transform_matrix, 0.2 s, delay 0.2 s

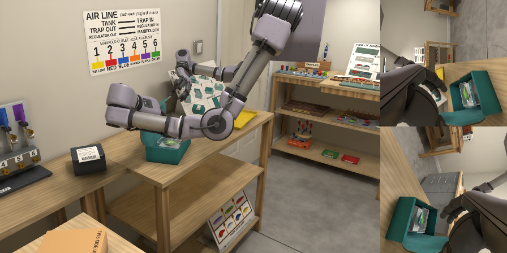R 476 -177 204, 41 58 -71, -82 58 0, 65, tips 15 7 124, 24 87 126, 5 86 125, -11 40 66, -27 38 59. L 474 170 205, 40 -58 -71, 82 57 0, 64, tips 15 -7 125, 24 -86 125, 5 -86 125, -11 -40 66, -27 -38 60. Base. Camera 28 1185 638, 25 -89 -38, -96 -27 0
right matrix: -0.407 -0.817 0.408 0.476 -0.577 0.576 0.578 -0.177 -0.708 0.000 -0.707 0.204; gripper: 0.065; thumb: 0.015 0.007 0.124; index: 0.024 0.087 0.126; middle: 0.005 0.086 0.125; ring: -0.011 0.040 0.066; little: -0.027 0.038 0.059
left matrix: -0.407 0.821 0.401 0.474 0.579 0.571 -0.581 0.170 -0.706 -0.004 -0.708 0.205; gripper: 0.064; thumb: 0.015 -0.007 0.125; index: 0.024 -0.086 0.125; middle: 0.005 -0.086 0.125; ring: -0.011 -0.040 0.066; little: -0.027 -0.038 0.060
base: 0.000 0.000 0.000

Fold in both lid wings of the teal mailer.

right matrix: -0.383 -0.827 0.412 0.492 -0.588 0.562 0.582 -0.168 -0.713 -0.019 -0.701 0.196; gripper: 0.055; thumb: 0.015 0.012 0.124; index: 0.024 0.083 0.126; middle: 0.005 0.081 0.125; ring: -0.011 0.041 0.065
left matrix: -0.396 0.811 0.431 0.487 0.572 0.585 -0.575 0.163 -0.718 0.019 -0.695 0.194; gripper: 0.055; thumb: 0.015 -0.012 0.125; index: 0.024 -0.081 0.125; middle: 0.005 -0.081 0.125; little: -0.027 -0.037 0.059
